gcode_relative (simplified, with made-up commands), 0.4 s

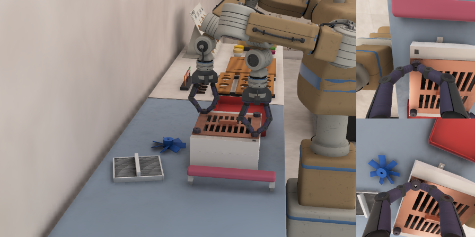R 439 -98 921, 0 0 -100, -96 -29 0, 16, tips 0 -17 144, 0 16 145. L 250 91 925, 0 0 -100, 100 9 0, 8, tips 0 12 142, 0 -13 144. Base. Camera 219 1773 1576, 16 -93 -35, -99 -17 0

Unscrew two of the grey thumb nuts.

T1 G91 G1 X-0.3 Y-0.4 Z0.3 A0.0 B0.3 C48.1 S0.8
T2 G91 G1 X-0.4 Y0.0 Z0.2 A0.1 B-0.1 C47.9 S0.4
T2 M100 (thumb) 0.0 1.9 1.2
T2 M100 (index) 0.0 -2.5 2.6
